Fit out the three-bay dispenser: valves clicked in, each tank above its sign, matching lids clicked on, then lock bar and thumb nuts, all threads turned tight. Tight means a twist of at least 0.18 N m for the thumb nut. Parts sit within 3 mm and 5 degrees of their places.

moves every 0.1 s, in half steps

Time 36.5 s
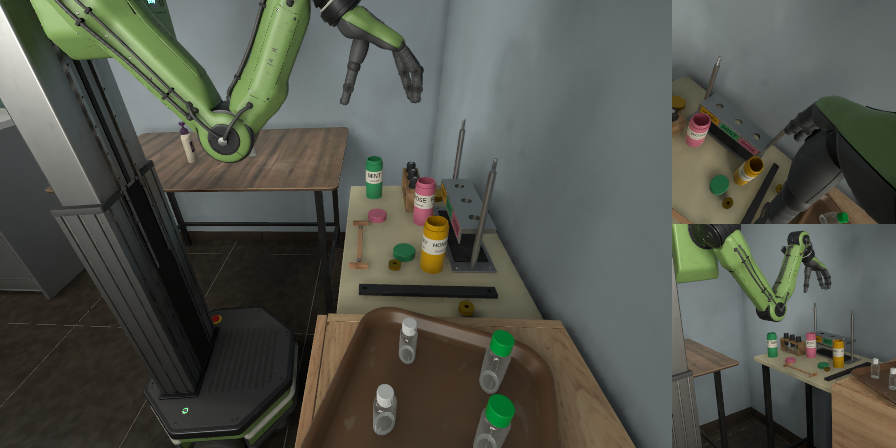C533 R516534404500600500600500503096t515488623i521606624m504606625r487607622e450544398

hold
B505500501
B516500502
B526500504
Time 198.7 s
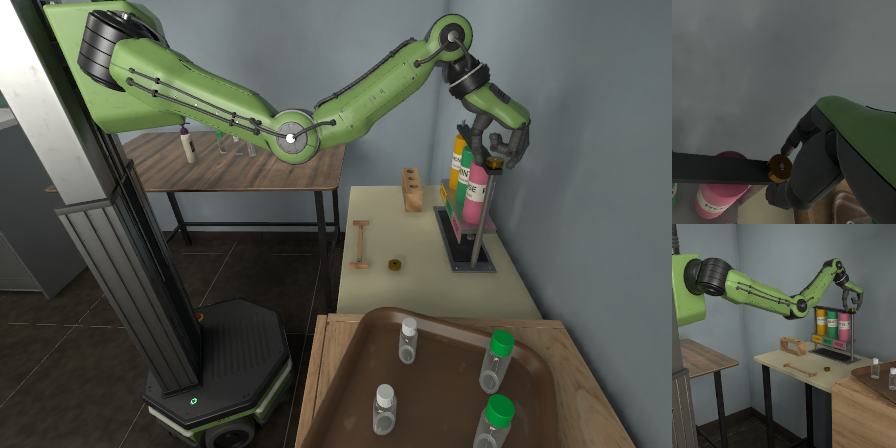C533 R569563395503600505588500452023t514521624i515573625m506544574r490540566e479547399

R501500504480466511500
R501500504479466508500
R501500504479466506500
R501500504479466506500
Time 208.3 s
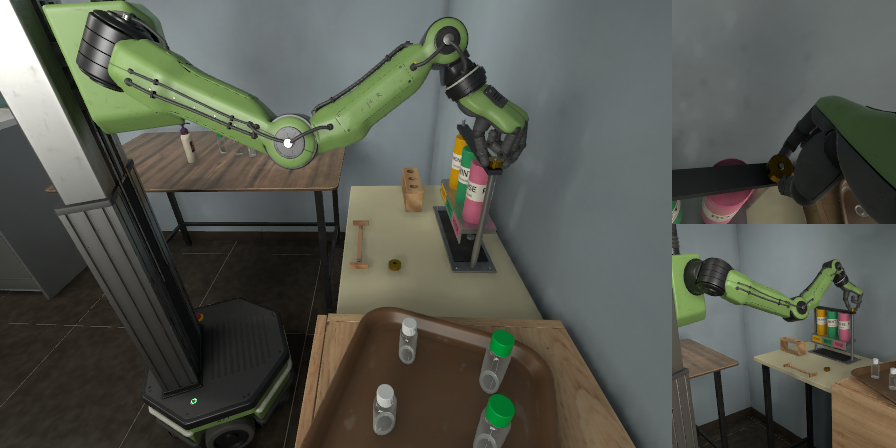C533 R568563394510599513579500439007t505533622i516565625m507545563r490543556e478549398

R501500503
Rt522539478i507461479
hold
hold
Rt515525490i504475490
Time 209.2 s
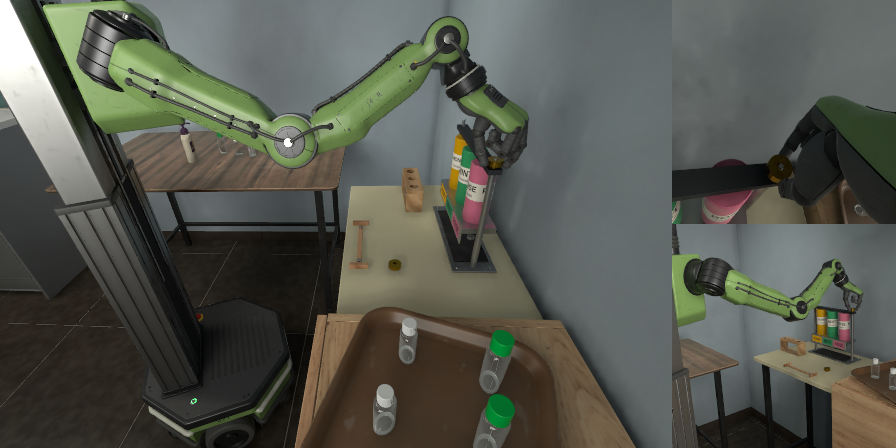C533 R569563395510599513579500439011t504530622i516568625m507545563r490544556e478549398

R500500500t503492500i500506500m500500502r500499501
Rt508490501i500508500m500499506r500499505
R499500497t508492501i499505500m500498507r500499505
Rt506497501i499500500m499499507r500499505
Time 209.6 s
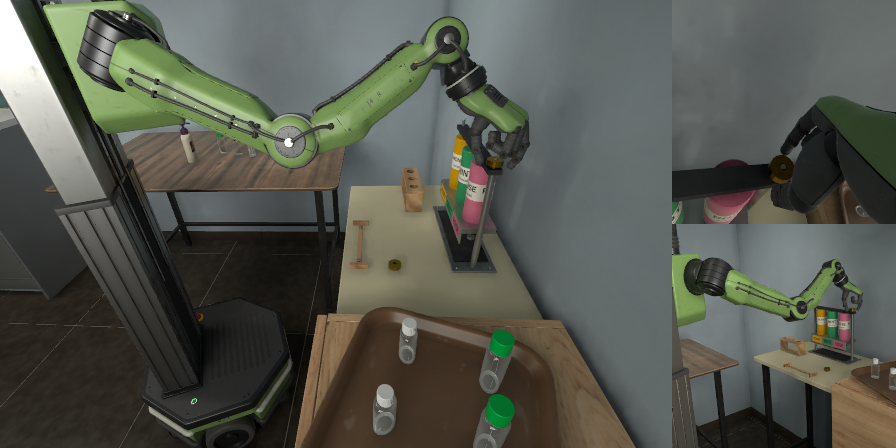C533 R569563395510599513579500439024t511521623i516575625m507543568r490542560e478549398

Rt503500501m499500505r500499505
Rt502501501m500501504r500499504
Rr500499503
R499500502r500499502
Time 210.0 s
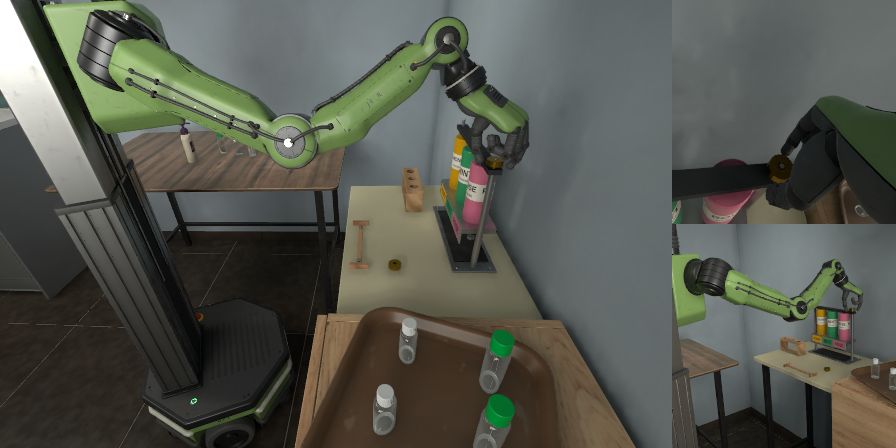C533 R569563395510599513579500439023t514521624i515573625m507544574r490541565e478549397

hold
hold
hold
R502478501t500498500i500501500
R497460501
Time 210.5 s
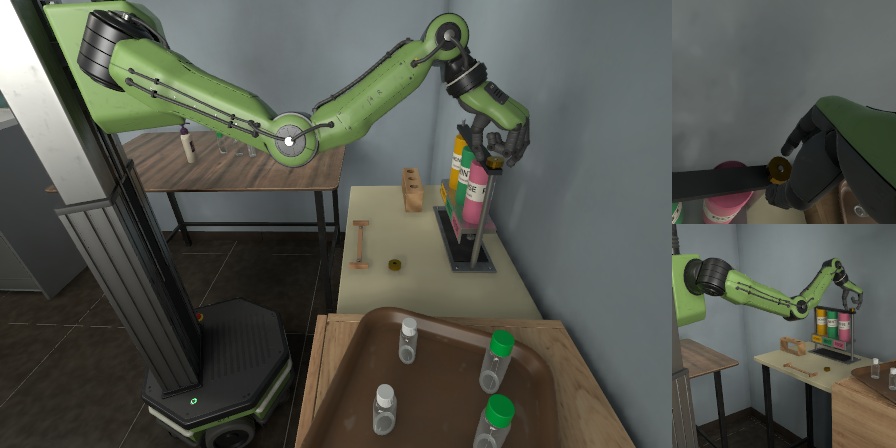C533 R569560395510599514579500439024t515520624i515574625m507544574r490540566e479549398

R482460497500504500500
R461478490499510502500
R438504485497514501500
R419528485497518503500
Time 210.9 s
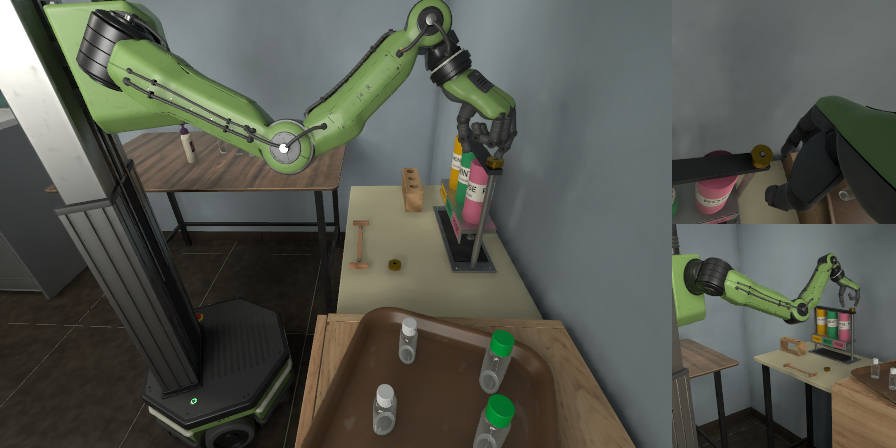C533 R559558393511599512575500433025t514519624i515574625m507544574r490540566e477551395

R417552491494514505500
R423568497494508506500
R434580504493502508500
R441586507493496510500
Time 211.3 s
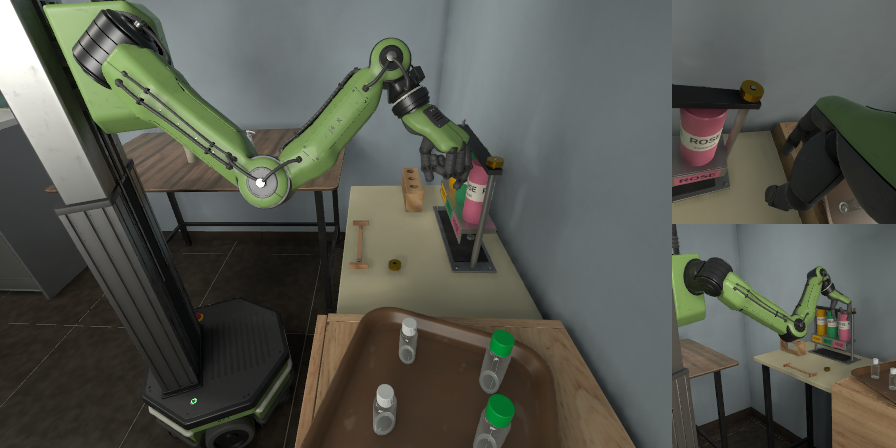C533 R544572392507600507571500430025t514519624i515574625m507544574r490540566e465564388

R446588511493490510500
R450590512493488508500
R455592515494484506500
R459594517494480505500
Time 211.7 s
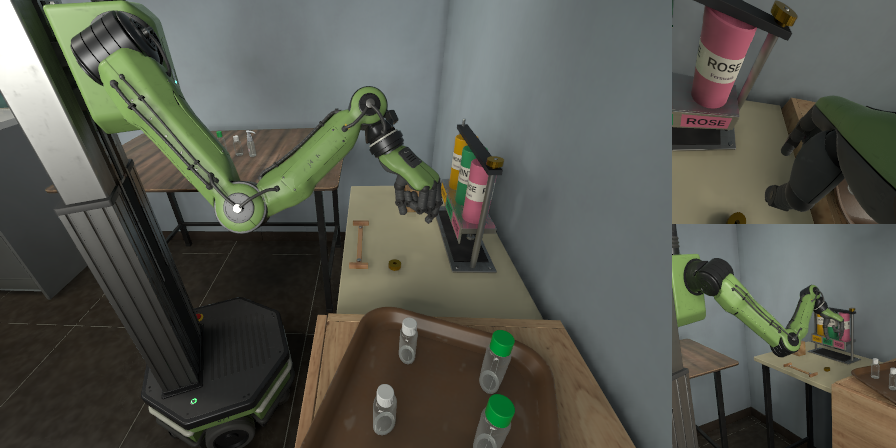C533 R533591394501600502578500437025t514519624i515574625m507544574r490540566e453575386

R462596515494480505500
R466594517497480503500
R472584514499482502500
R479568512500486500500
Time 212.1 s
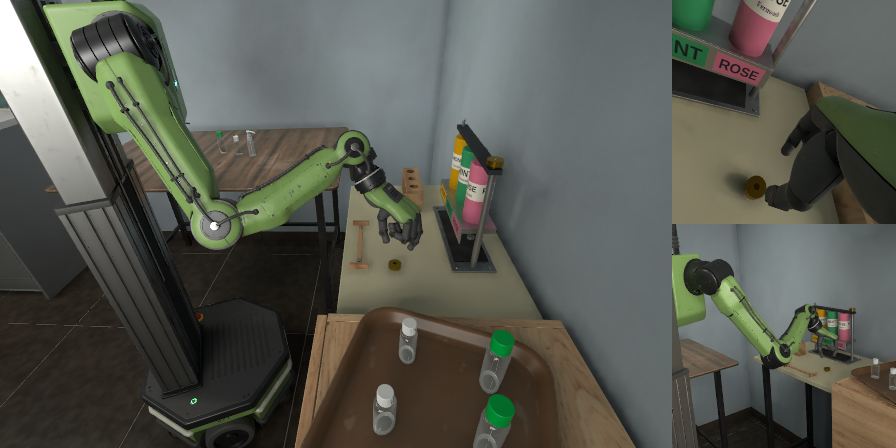C533 R526610397499600500586500449025t514519624i515574625m507544574r490540566e440583384

R489540507500492500500
hold
hold
hold
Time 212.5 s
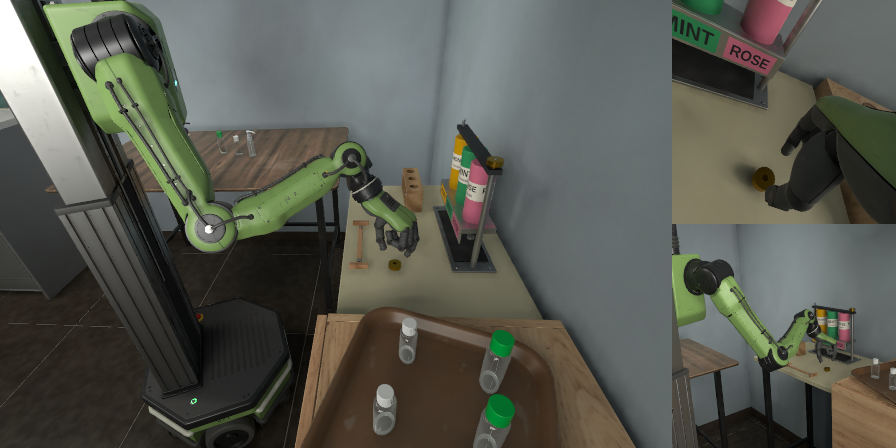C533 R525613398499600500587501451025t514519624i515574625m507544574r490540566e437584384

R499528502500494500500
R499556502501490498500t501501500
R498558499500490500500t501505499i501495499m500500499r500500499
R501540498500494500500t500502500i500498500m499500500r501500500
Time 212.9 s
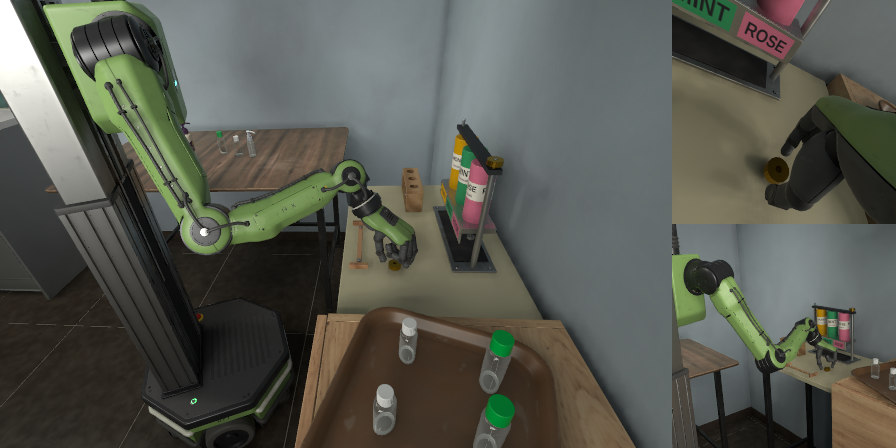C533 R525622398499600500590500456021t515522624i516572625m507544574r490540566e434586385

R500520500500496500500t500504500i500497500r500500499
Rt500498501i500502501m500500501r500500501
Rt500499500i500501500
R500500500t500503500i500497500
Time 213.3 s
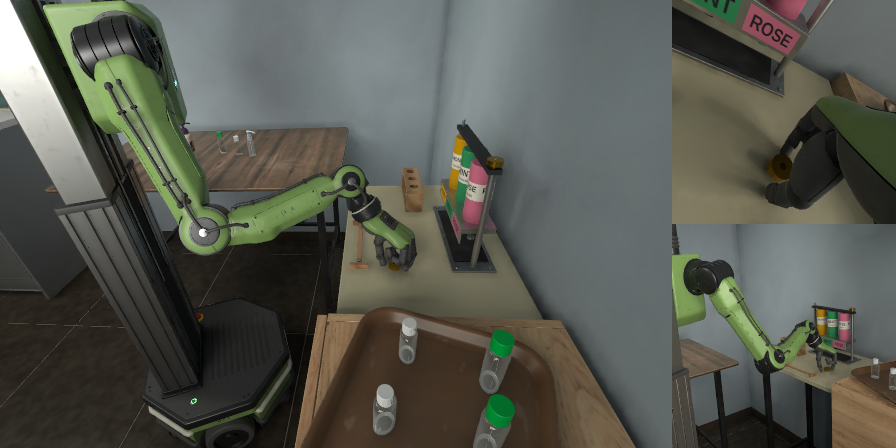C533 R525624398499600500590500457022t515521624i516572625m506544574r490540566e433586385

Rt500505500i499495500
Rt500505500
Rt500504500i500495500
Rt500504500i501494500
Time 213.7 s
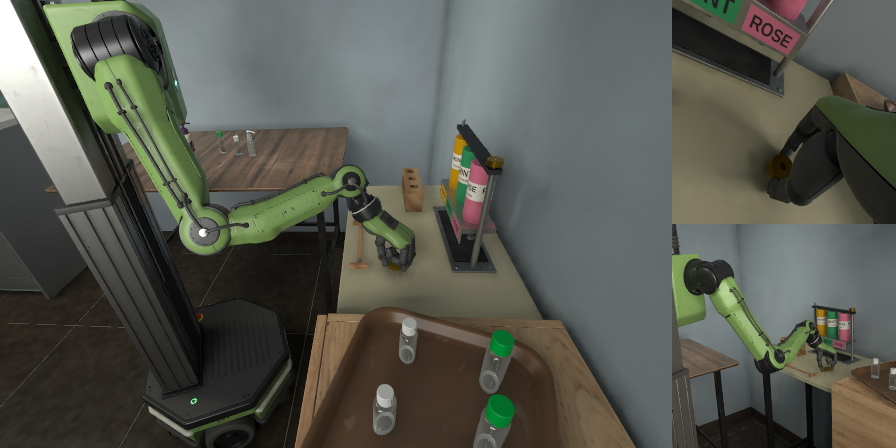C533 R525624398500600500590500457014t515527625i515568626m506544574r490540567e433586385

Rt500500499i500498500
Rt500504499i500495499m500500499r500500499
Rt501509497i501491497m500500497r500500497
Rt501512497i502488496
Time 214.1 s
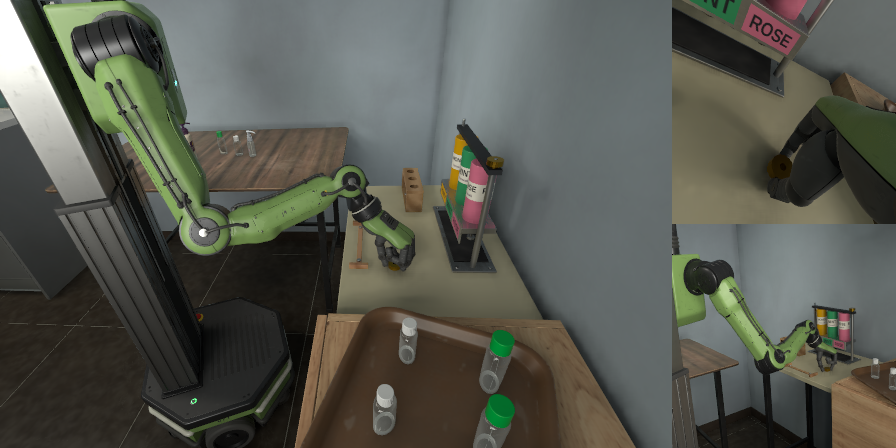C533 R525624398500600500590500457013t515527624i515566625m507544572r490540565e433586385

Ri502489497m500500497r500500497
Rm500500497r500500497
Rm500500497r500500497
Rm500500497r500500497
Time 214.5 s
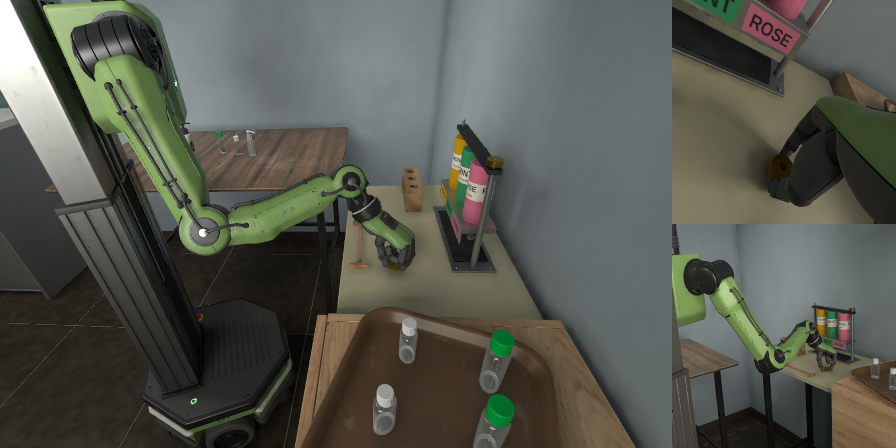C533 R525624398499600500590500457012t515528624i515566625m507544569r490540561e433586385

R501496503
R503482505500502500500m500500497r500501497
R505462510
R515436526500498500500m500500497r500501498
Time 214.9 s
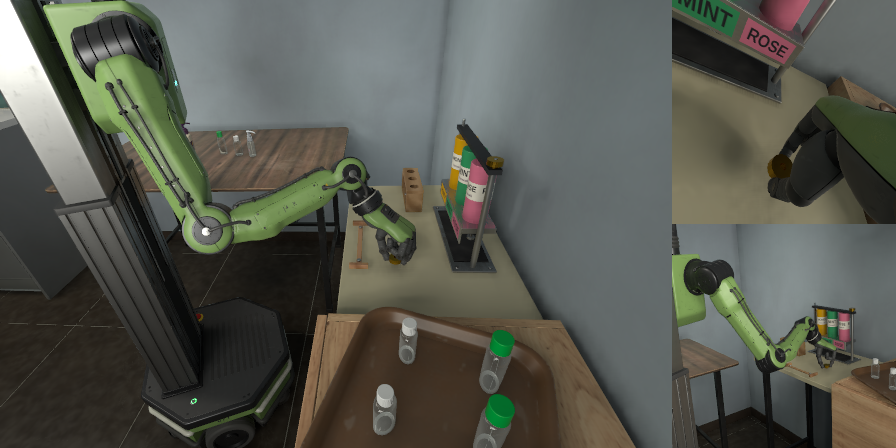C533 R526619399499600500590500456012t515528624i515566625m507544566r490541558e435585386

R524416543500492500500
R531408554500488500500t502511498m500501498r500501498
R534408559500484500500
R538408560500480500500
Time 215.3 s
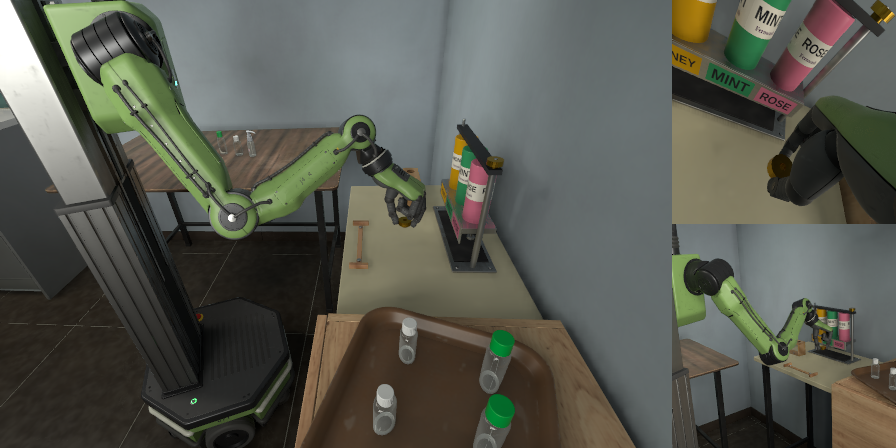C533 R533600410500600500594500465013t516528624i515566625m507545563r490542556e445583393

R540410561500480500500
R541414563500478500500
R543416564500476500500
R547418565500476500500
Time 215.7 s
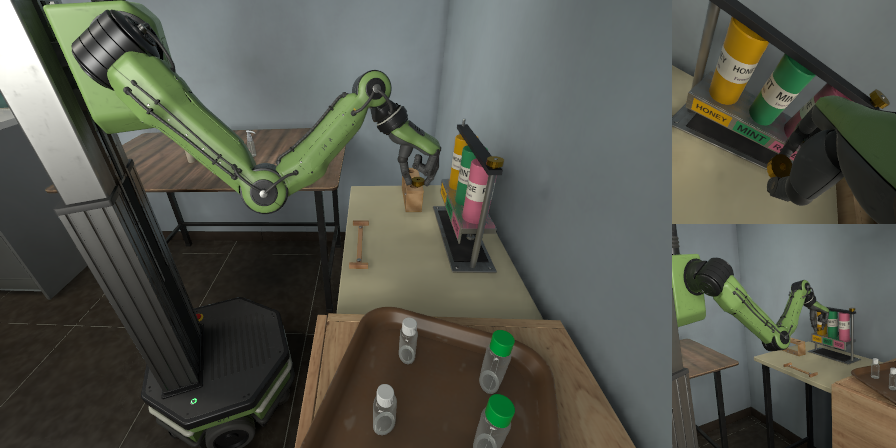C533 R542582423500600500598500481013t516528624i515566625m507545563r490542556e459576405

R551420566502476501500
R554424569502474501500
R556426570500474500500
R560432569501476498500
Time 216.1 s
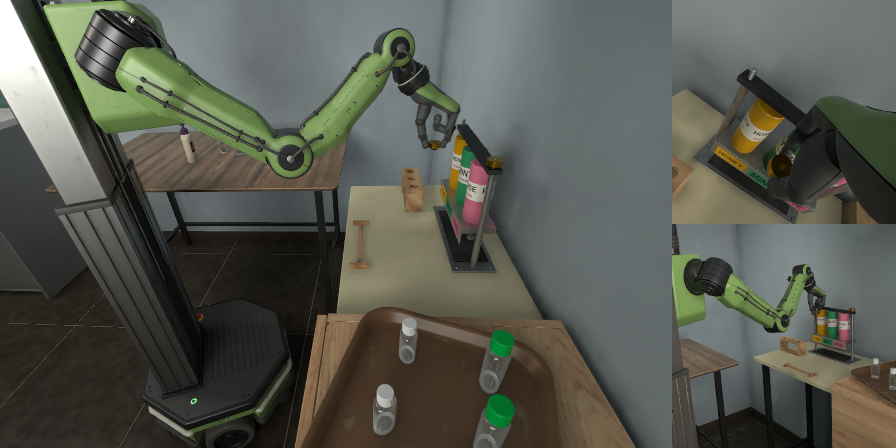C533 R554566437499600500600501499013t516528624i515566625m507545563r490542556e472563418

R564440570501476498500
R571450574501478498500
R575460574500480500500
R572480564500484500500
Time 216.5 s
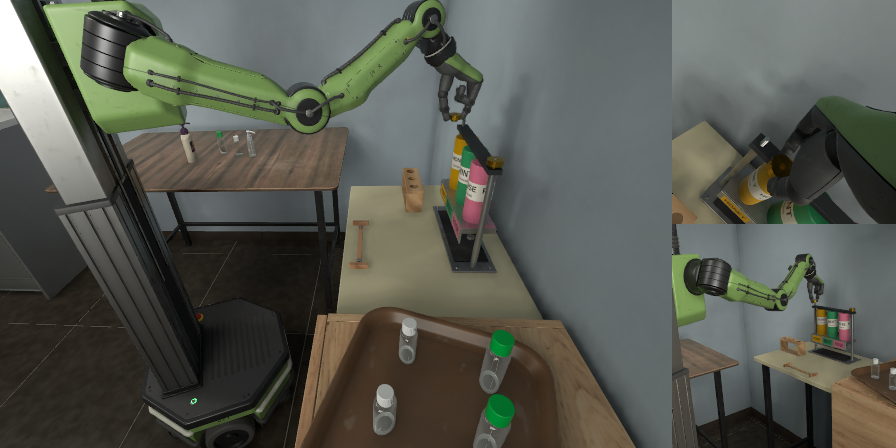C533 R569557452498600500599502515013t516528624i515566625m507545563r490542556e482543429

R562496551501488498500
R537504528
R513502510
R502504501501500498500
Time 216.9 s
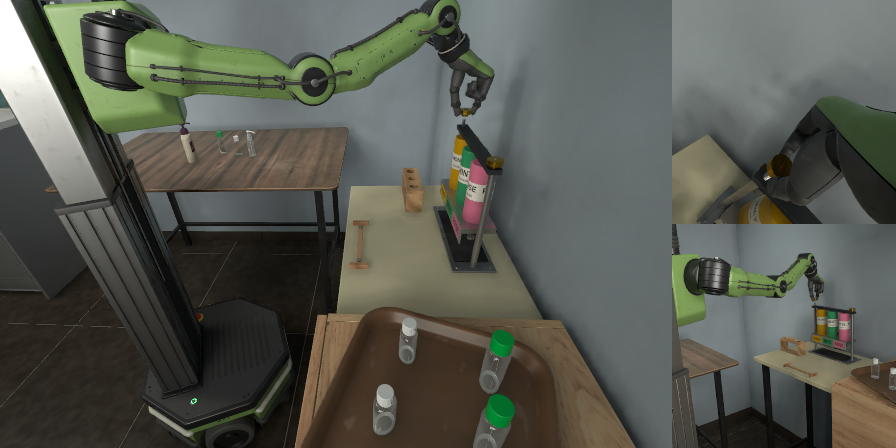C533 R575557457499600500598501519013t516528624i515566625m507545563r490542556e485530433

hold
hold
R500504500498498499500
R498510499496494499500
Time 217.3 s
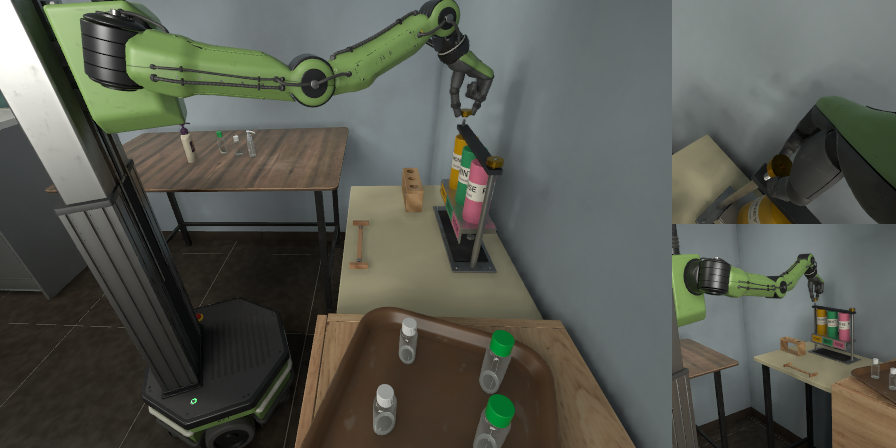C533 R575558457500600499598501520013t516528624i515566625m507545563r490542556e485531433

R498516499
R499518502498498499500
R499518502
R498520499
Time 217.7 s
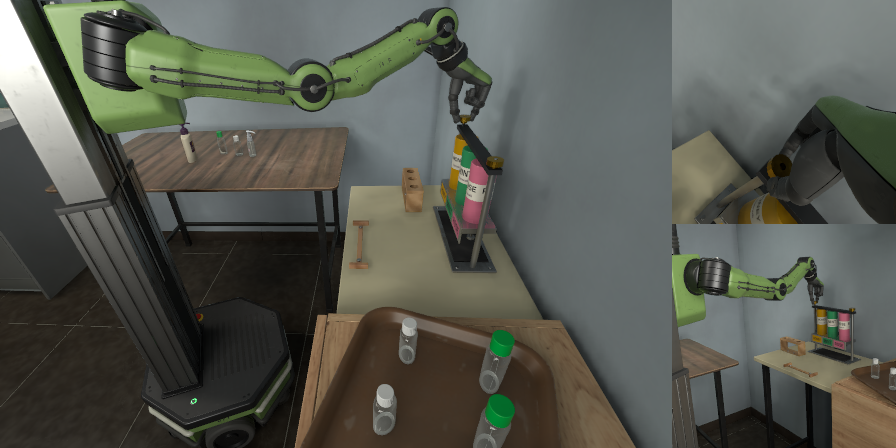C533 R575561457500600498597500522013t516528624i515566625m507545563r490542556e484533433

R500514500
hold
hold
R498504499t501509498i501491498r500501500
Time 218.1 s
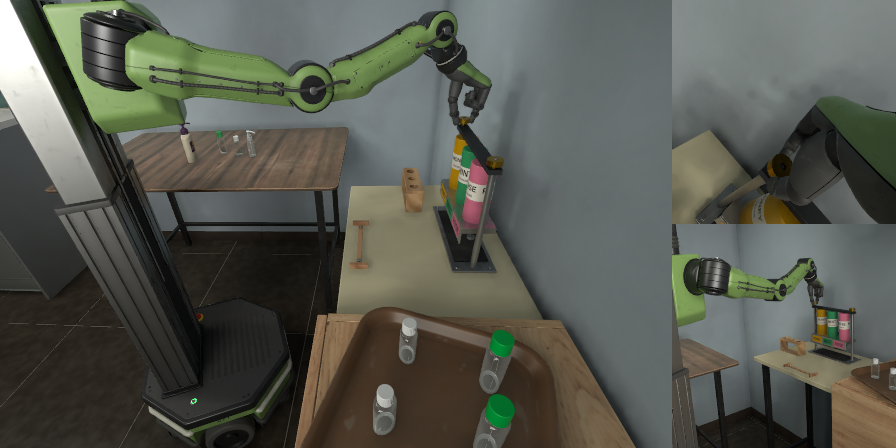C533 R575562457500600498598500522013t516528624i515566625m507545563r490542556e484533433

R494502498t500503499i500497499
R490502497502502501500t500499500i500501500r500499500
R487500496502504501500t500497500i500501500r500499500
R481498494502504501500t500495500i500501500
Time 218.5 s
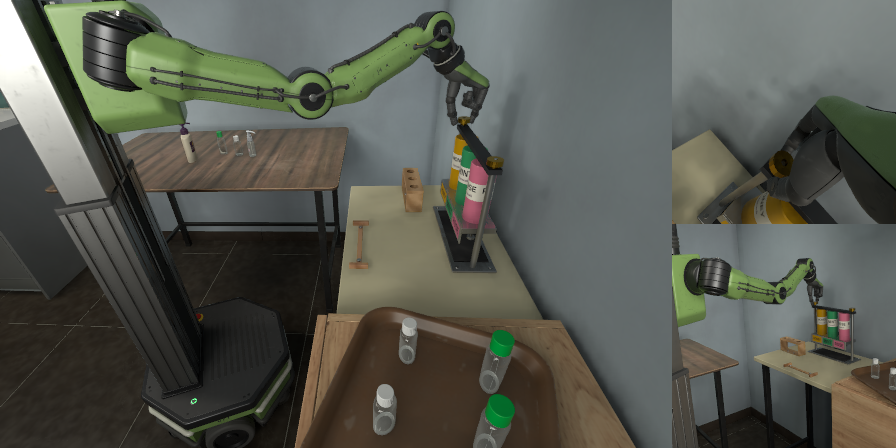C533 R573562457501600499598500521017t516527624i515573626m507545563r490542556e483536432

R479496493502504501500t500495500i501500499
R481498488501506503500t500489500i501504499m500499504r500499504
R481498480i501501499m500500506r500498506
R482498478499506502500i500498499m500500506r500498506
